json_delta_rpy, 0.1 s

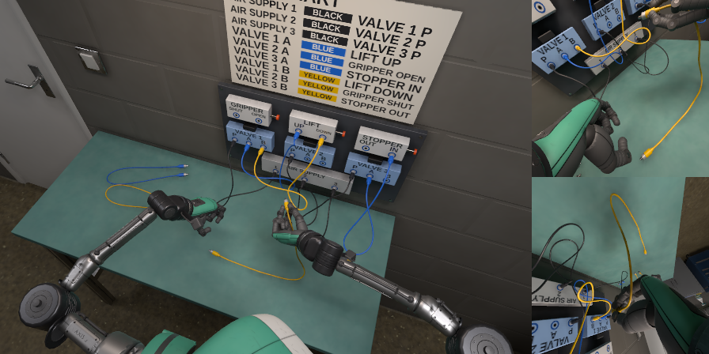R 560 94 239, 88 47 -1, -28 51 -81, 3, tips 15 38 124, 24 54 126, 5 57 127, -10 43 56, -22 42 51. L 498 305 116, -10 -17 -98, -94 33 4, 12, tips 17 -28 107, 17 -67 108, 6 -43 74, -10 -41 66, -22 -40 59. Base. Camera 42 -32 1104, 56 20 -80, 34 -94 -1

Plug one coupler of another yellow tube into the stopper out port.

{"right": {"grip": 0.00}, "left": {"position": {"x": -5.0, "y": 7.5, "z": -7.3}, "rotation": {"roll": -0.9, "pitch": -0.4, "yaw": 2.0}}}
